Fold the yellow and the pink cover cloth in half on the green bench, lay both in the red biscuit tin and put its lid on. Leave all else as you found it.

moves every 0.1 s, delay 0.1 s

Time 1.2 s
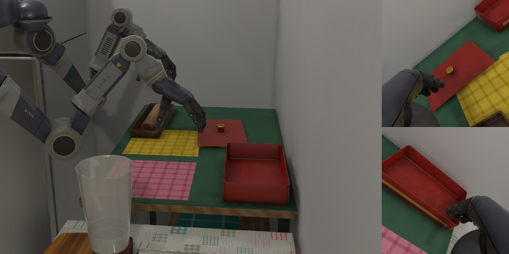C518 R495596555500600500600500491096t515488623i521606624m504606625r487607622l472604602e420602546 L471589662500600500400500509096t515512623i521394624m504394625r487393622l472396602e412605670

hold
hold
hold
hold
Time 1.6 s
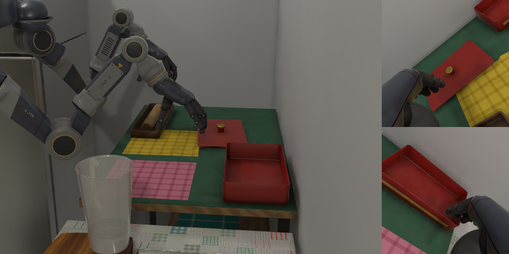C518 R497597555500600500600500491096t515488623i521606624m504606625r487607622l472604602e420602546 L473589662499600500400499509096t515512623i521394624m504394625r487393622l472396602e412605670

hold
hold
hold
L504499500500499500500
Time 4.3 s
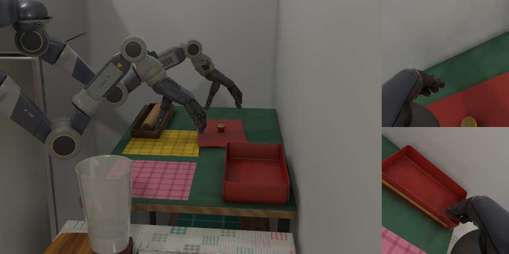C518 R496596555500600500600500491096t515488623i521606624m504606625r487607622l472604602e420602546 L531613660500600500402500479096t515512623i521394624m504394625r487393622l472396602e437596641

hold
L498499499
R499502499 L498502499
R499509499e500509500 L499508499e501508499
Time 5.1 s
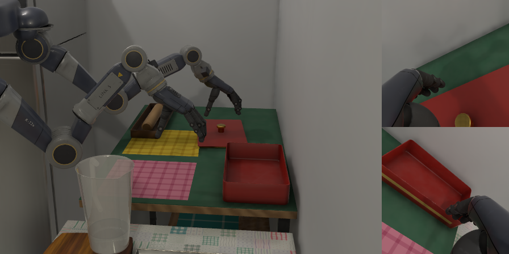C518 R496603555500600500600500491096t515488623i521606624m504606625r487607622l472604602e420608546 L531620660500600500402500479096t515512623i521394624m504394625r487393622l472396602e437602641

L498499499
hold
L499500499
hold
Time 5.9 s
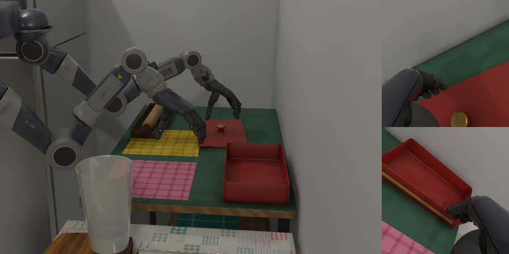C518 R496604555500600500600500491096t515488623i521606624m504606625r487607622l472604602e419610546 L531624660500600500402500479087t515504624i521403626m504402625r488402622l472401605e437604641

L499521500t500488500i500511500m500512500r500512500l501510503
L499518499t500488500i500511500m500512500r500512500l501510502
L499513499t500488500i500511500m500512500r500512500l500512501
L499507499t500495500i500501500m500501500r500505500l500505500
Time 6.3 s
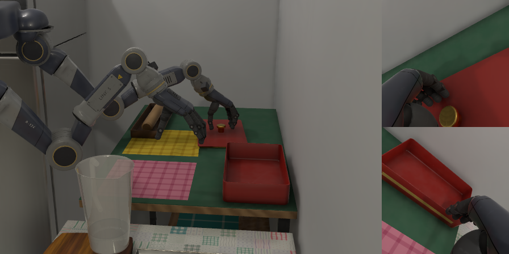C518 R496604555500600500600500491096t515488623i521606624m504606625r487607622l472604602e419610546 L531633661500600500402500479058t515490624i521417626m504417625r488416622l473414609e434607640

Lt501483498i500507499m500503499r500504500l500505500
Lt500497500i500503500m500504500r500503500
Lt500493499i500506499m500504499
Lt499501500i500503500m500503500r500504500l500503500
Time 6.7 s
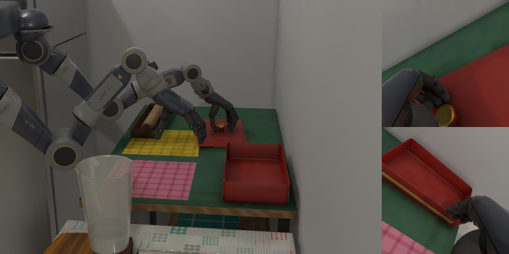C518 R496604555500600500600500491096t515488623i521606624m504606625r487607622l472604602e419610546 L531634661500600500402500479041t516479624i521424625m504422625r488422622l473420609e433608640

Lt500498500i500505500m500504500r500505500l500505500
Lt500498501r500505500
Li500504501m500504501r500505500l500505500
Lt500497500i500504500m500504500r500505500l500505500
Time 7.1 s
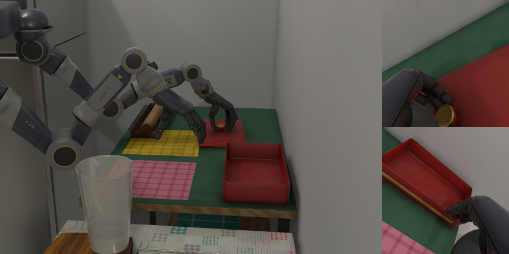C518 R496604555500600500600500491096t515488623i521606624m504606625r487607622l472604602e419610546 L531634661500600500402500479035t515477624i521429625m504426625r488428622l473425609e433608640

Lt500496500i500505500m500505500r500505500l500505500
Lt500496500i500506500m500505500r500505500l500505500
Lt500501500i500505500m500505500r500505500l500505500
Li500506500m500505500r500505500l500505500
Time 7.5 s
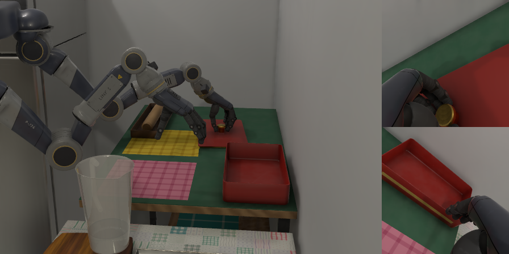C518 R496604555500600500600500491096t515488623i521606624m504606625r487607622l472604602e419610546 L531634661500600500402500479026t515474625i521435626m504432625r488434622l473432609e433608640

Li500506500m500505500r500505500l500505500
Li500506500m500505500r500505500l500505500
Li500501500m500505500r500505500l500505500
Lm500505500r500505500l500505500
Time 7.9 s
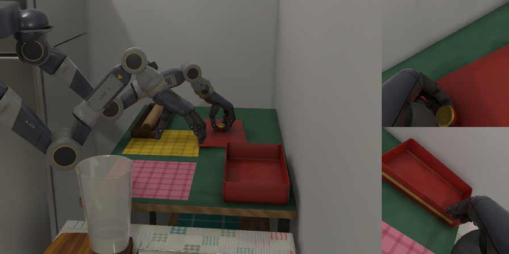C518 R496604555500600500600500491096t515488623i521606624m504606625r487607622l472604602e419610546 L531634661500600500402500479022t515476624i521441626m504438625r488440622l472438609e433608640

Lm500505500r500505500l500505500
Lm500505500r500505500l500505500
Lm500505500r500505500l500505500
Lt500496499i500503499m500501499r500502500l500502500
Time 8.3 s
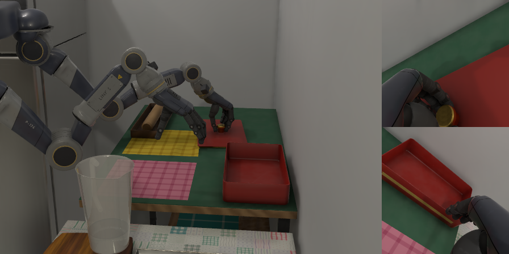C518 R496604555500600500600500491096t515488623i521606624m504606625r487607622l472604602e419610546 L531634661500600500402500479020t515477624i521440626m504443626r488446622l472444609e433608640

Lt500491499i500505499m500501499
hold
Lt500492499i500504499m500502499
Lt500491498i500506498
Lt501490498
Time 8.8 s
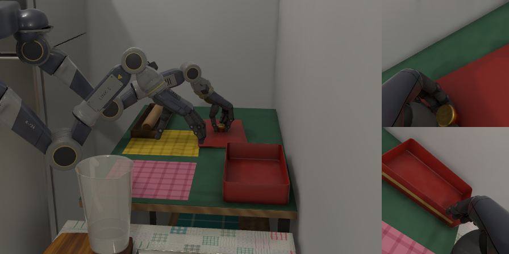C518 R496604555500600500600500491096t515488623i521606624m504606625r487607622l472604602e419610546 L531634661500600500402500479017t515474624i521441626m504444625r488448622l472445609e433608640

Lm500503499
L499497499i499506498
L500489499500501500500
L503483498
L511485495501499500500i499508498
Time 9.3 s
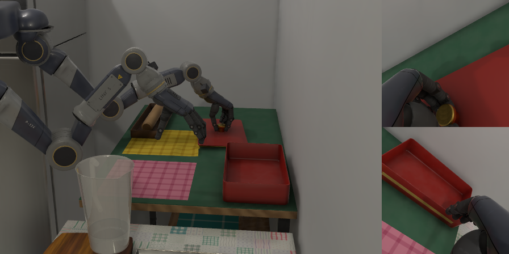C518 R496604555500600500600500491096t515488623i521606624m504606625r487607622l472604602e419610546 L531633660500600500402500479016t515473624i521440626m504444625r488448622l472445609e434607640

L519491491501497500500
L525498490500496500500t500490497i499508497
L523505491500497500500t500488497i500509496
L513511494t501487497i500510496m501503498
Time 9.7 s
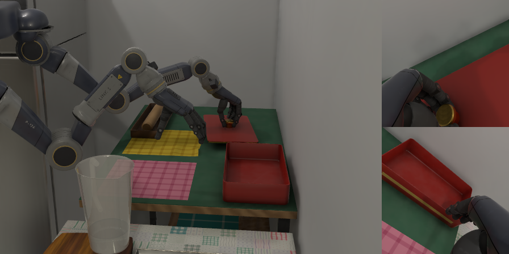C518 R496604555500600500600500491096t515488623i521606624m504606625r487607622l472604602e419610546 L539629658499600500403499476016t515473624i521440626m504444625r488448622l472445609e440599640

L504513497500499499500
L500507499
Lt501488497
L498499500
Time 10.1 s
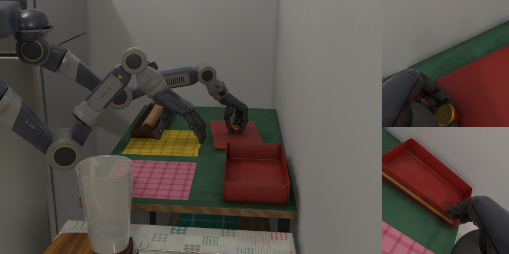C518 R496604555500600500600500491096t515488623i521606624m504606625r487607622l472604602e419610546 L543634656500600500403500474015t515473624i522441625m505444625r488448622l472445609e442597639

hold
Lt501492498i499507498m500503499
Lt500498500i500502500m500501500
Lt500501500i500499500m500499500r500499500l500499500
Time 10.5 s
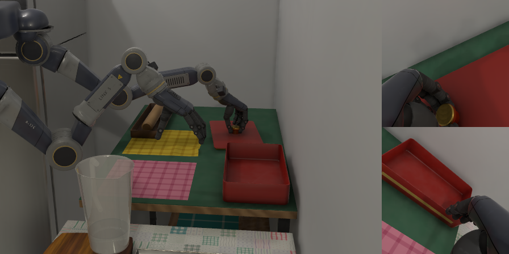C518 R496604555500600500600500491096t515488623i521606624m504606625r487607622l472604602e419610546 L543634656500600500403500474016t515473624i522440626m504444625r488448622l472445609e442597639

Lt500502500i500498500m500498500r500497500l500497500
Lt500503500i500497500m500496500r500496500l500496500
L499498499t500504500i500495500m500494500r500494500l500494500
Lt500511500i500486500m500487500r500481500l500485500
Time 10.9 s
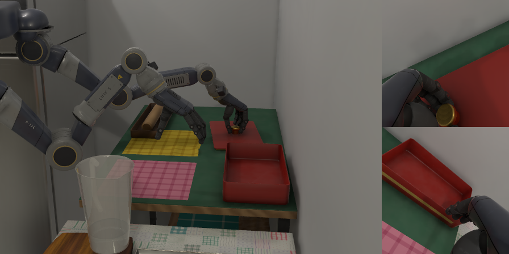C518 R496604555500600500600500491096t515488623i521606624m504606625r487607622l472604602e419610546 L543634657500600500403500474022t515476624i522437626m504441625r488445622l472442609e442597639

Lt500512500i499484500m500482500r500476500l500479500
Lt500507500m500485500
Ll501489499
hold
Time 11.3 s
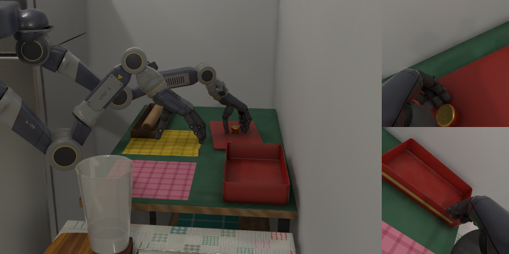C518 R496604555500600500600500491096t515488623i521606624m504606625r487607622l472604602e419610546 L543634656500600500403500474050t515487624i521421626m504423625r488421622l472421609e442597639

Lt500499500
Ll500499500
hold
L499496499
L499489499
L498481499
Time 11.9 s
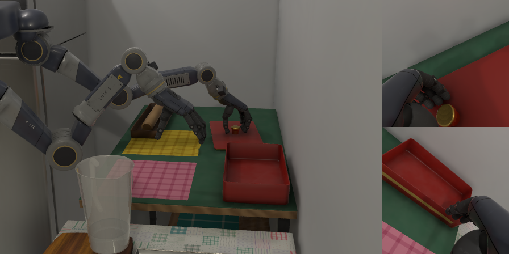C518 R496604555500600500600500491096t515488623i521606624m504606625r487607622l472604602e419610546 L543634656500600500403500474050t515486624i521421626m504421625r488420622l473418609e442597639

L498478499
L499480499
L499488500
hold
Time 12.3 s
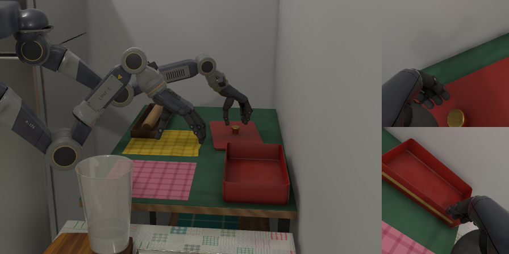C518 R496604555500600500600500491096t515488623i521606624m504606625r487607622l472604602e419610546 L543625656500600500403500474050t515486624i521421626m504421625r488420622l473418609e443595639

hold
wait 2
Lt500504501i499495501m500505498r500502499
Lt500512501i498486501m500519487r500517493l501508500
Lt500520500i496481499m501531469r501536474l503527492
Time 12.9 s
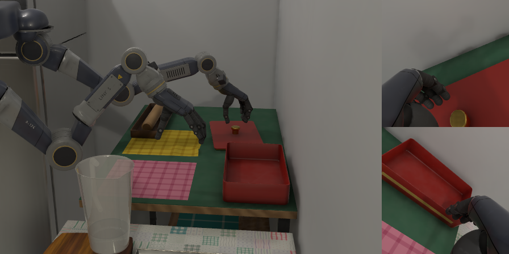C518 R496604555500600500600500491096t515488623i521606624m504606625r487607622l472604602e419610546 L543625657500600500403500474051t515486625i521420626m504422625r488420622l473418609e443594640

Lt500522498i495480497m502528456r502536455l507543469
Lm502515465r501521454l505533454
Lr501505472l502513464
Lm500501493r501500493l500501483
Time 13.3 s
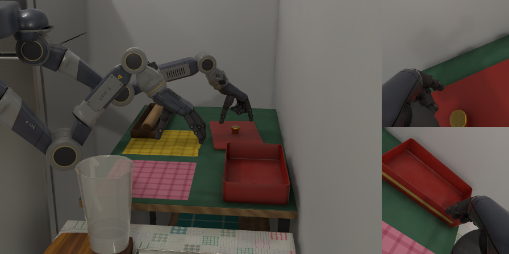C518 R496604555500600500600500491096t515488623i521606624m504606625r487607622l472604602e419610546 L543625657500600500403500474069t515510624i516396624m506456581r489460578l479461580e443594640

Lr501500498l501500497
Lr500500498l501500498
Ri499500500m500491500r500498500 Lr500500498
Ri497500500m500470494r500475500l501490505 Lr500500498l500500498
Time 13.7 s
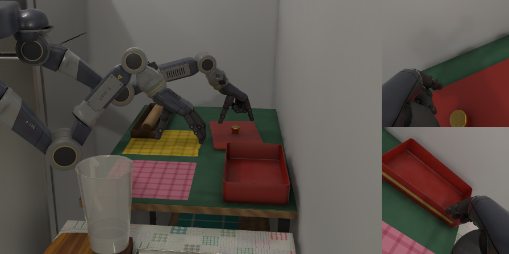C518 R496604555500600500600500491096t515488623i521606624m504606625r487607622l472604602e419610546 L543625657500600500403500474072t515512623i515395624m506457574r490460567l479461562e443594640

Ri495500500m501447474r501445484l504460505 Ll500500498
Ri495500500m502449453r502441459l507438484
Rm502470457r502462446l506448457
Rr501487462l503475456
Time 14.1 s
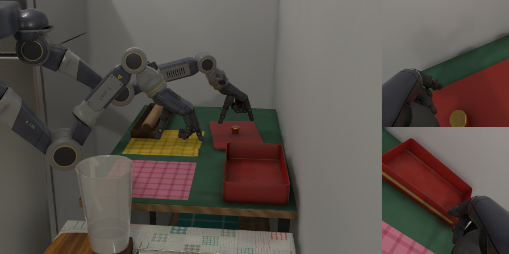C518 R496604555500600500600500491073t515488623i516605624m505547590r489545594l477550599e419610546 L543625657500600500403500474072t515512623i515395624m506457574r490460566l479461560e443594640

Rr501498484l500497475
Rr501500496l500500493
Rm500500499l501500498
Rl501500498
hold
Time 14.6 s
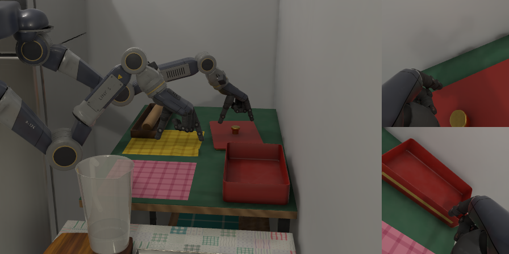C518 R496604555500600500600500491072t515488623i515605624m506544575r490540567l479538563e419610546 L543625657500600500403500474072t515512623i515395624m506457574r490460566l479461560e443594640

R498498497500500499500t500505502i500489502l500501497 L495497494501498499500t500495501i500505501
R497493488500500497500t500512502i500483502 L482491481501493498500t500489501i500511501
R496489480500500496500t500511501i500484501 L471487469501489496500t500488501i500512501
R495487476500500495500t500512500i500489500 L467487463502487496500t500487500i500513500
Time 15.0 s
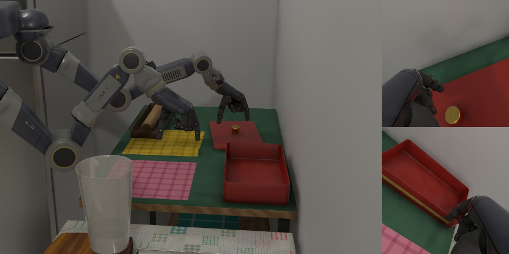C518 R496602552503600499600497491057t515496625i515592626m506544574r490540566l479539560e419610545 L539622651502600501406502467059t515504624i515403625m506457574r490460566l479461560e441598637

R495487477500500494500t500509500i500489500 L466490462502486497500t500488500i500513500
R495488478499500495500t500511500i500490500 L466494462502484497500t500487500i500513500
R495488478499500495500t500511500i500496500 L467497463502484497500t500487500i500513500
R495488477500500495500t500510500i500497500 L468498464502484497500t500488500i500512500
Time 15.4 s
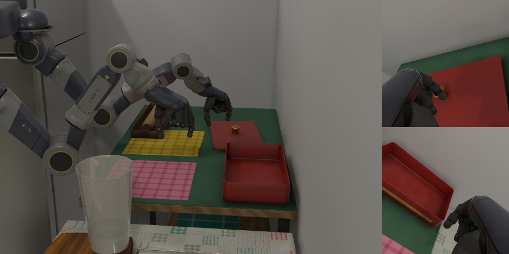C518 R494597542511599499599489491038t515508625i515579626m506544574r490540566l479539559e419611541 L525619635508600505416509447036t515489624i515419625m506457574r490460566l479461560e432610628

R495488477500500495500t500503500i500493499r500500499 L468498464502483498500t500490500i500511500
R496488477499500495500t500498500i500499500 L469499465502483498500t500491500i500504500
R496489481499500495500t500501500i500497500 L474499471502485499500t500498500i500503500
R497493490t500515498i501487498m500500498r500500498l500500499 L485500484501492500500t500497500
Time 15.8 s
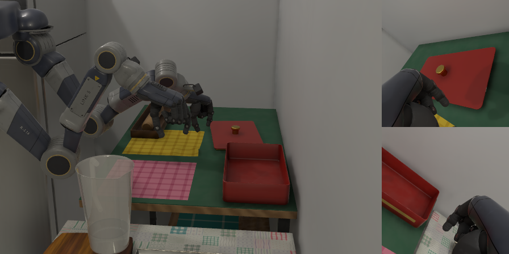C518 R493591532518598498598481491032t515513625i515575625m506544574r490540566l479539559e420612538 L512618620511599510432515429019t515477624i515430625m506457574r490460566l479461560e426614619

Rt500504500i500501500m500499500r499500500l500500501 Li500504499l500500499
Rm500500501l500500501 Lt500499500i500501500
Rm500500501r500500501 Lt500497499i500503499
Lt500499500i500499501
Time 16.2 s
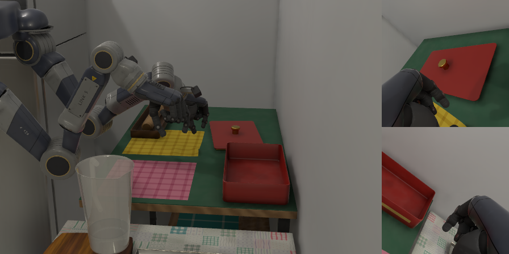C518 R493590531520598498598480491026t515518625i515575625m506543574r490540566l478539560e420612537 L510619617510599511435515426016t515475624i515432625m506457574r490460566l479461559e425614617

Lt500497500i500502500
R498499499 Lt501492499i501506499m500500498r500499498l500499498
L499499500t500501500i499500500m500499500r500499500l501500500
Lm500500501r500500501l500500501
Li499496501
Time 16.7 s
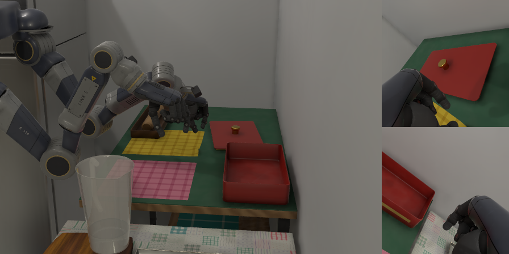C518 R493590530520598498598480491028t515517625i515577625m506544574r490540566l478539560e420612537 L510619617510599511435515426009t516470624i516435625m506457573r490459565l479461558e425614617

Li500499500
hold
B496498506
B486494521
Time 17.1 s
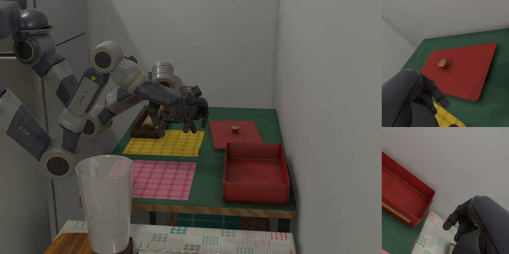C518 R493590530520598498598480491028t515517625i515577625m506544574r490540566l478539560e420612537 L509619618510599511435515426015t515475624i515432625m506457575r490460566l478461560e425614617

B474489538
B465485551
B459483559
B458482561
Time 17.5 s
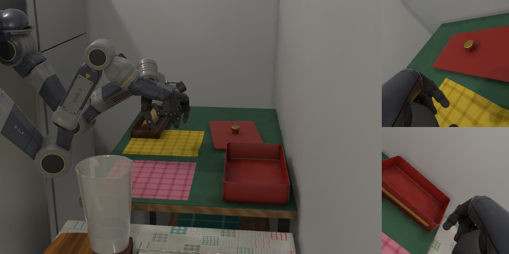C518 R485590544520598501598480504028t515517625i515577625m506544574r490540566l478539560e414612540 L491618633508599512445515418015t515475624i515432625m506457575r490460566l478461560e411614621

B462483557
R502501499 B469486547
B479491532
B491496514
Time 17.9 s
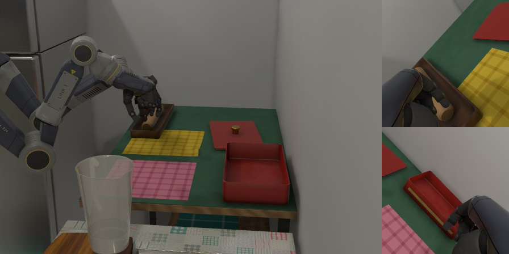C518 R473590560520598504596480519028t515517625i515577625m506544574r490540566l478539560e403612545 L464618648506599513458515410015t515475624i515432625m506457575r490460566l478461560e386614623

hold
hold
hold
hold
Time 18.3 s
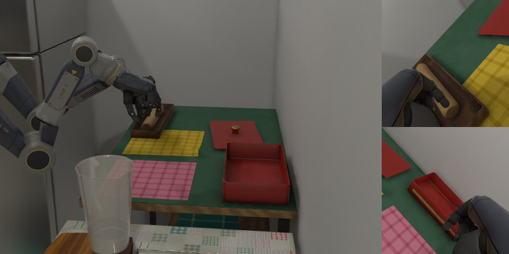C518 R474591561519598504596481521028t515517625i515577625m506544574r490540566l478539560e401612545 L464619649506599513460515410015t515475624i515432625m506457575r490460566l478461560e383614623

hold
hold
hold
L500501501500492500500
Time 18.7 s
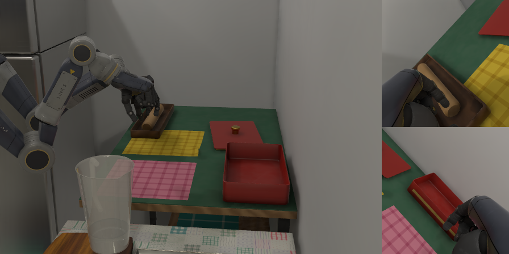C518 R473590561519598504596480521028t515517625i515577625m506544574r490540566l478539560e401612545 L463618649506599514460515410015t515475624i515432625m506457575r490460566l478461560e383614623

L499504501500485500500
L499510501500483500500
L500516501500483500500
L500523501500488500500
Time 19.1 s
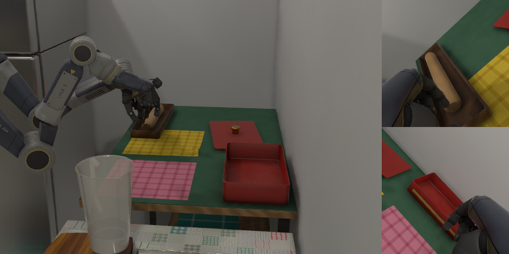C518 R473590561519598504596480521028t515517625i515577625m506544574r490540566l478539560e401612545 L463622649503599514480515403015t515475624i515432625m506457575r490460566l478461560e385612622

L499527501500493500500
L499526500
L499519499
L499510500
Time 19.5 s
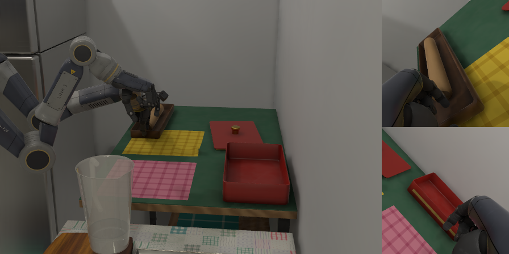C518 R473590561519598504596480521028t515517625i515577625m506544574r490540566l478539560e401612545 L463633650501599515489515402015t515475624i515432625m506457575r490460566l478461560e385612621

L499503500
hold
hold
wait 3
L499499501
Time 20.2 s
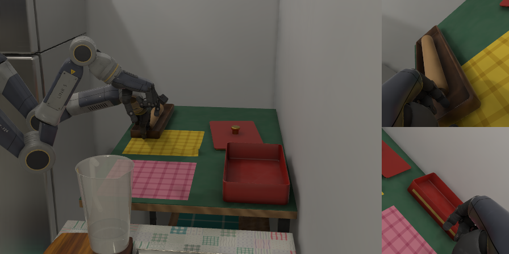C518 R473590561519598504596480521028t515517625i515577625m506544574r490540566l478539560e401612545 L463635650501599515489515402015t515475624i515432625m506457575r490460566l478461560e384613621

hold
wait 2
Lt500495500i500504500
hold
Lt500495500i500504500
